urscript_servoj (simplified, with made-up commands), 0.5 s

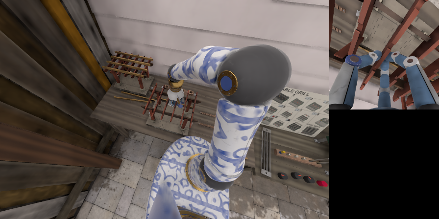R joints -31 18 6 117 -8 45 -47, 383 216 230, 3 -6 -100, 0 100 -6, 5, tips 0 -13 147, 7 6 146, -7 6 146. Torso joints 578. Base. Camera 3 170 825, 47 14 -87, 29 -96 0
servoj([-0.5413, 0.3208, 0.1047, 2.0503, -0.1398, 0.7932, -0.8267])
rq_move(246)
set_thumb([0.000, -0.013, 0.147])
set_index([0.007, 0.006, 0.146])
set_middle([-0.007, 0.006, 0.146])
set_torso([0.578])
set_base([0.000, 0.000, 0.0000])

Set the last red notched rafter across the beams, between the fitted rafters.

servoj([-0.5413, 0.3210, 0.1047, 2.0505, -0.1399, 0.7923, -0.8266])
rq_move(218)
set_thumb([0.000, -0.021, 0.146])
set_index([0.015, 0.010, 0.146])
set_middle([-0.015, 0.010, 0.146])
set_base([0.000, 0.000, 0.0002])
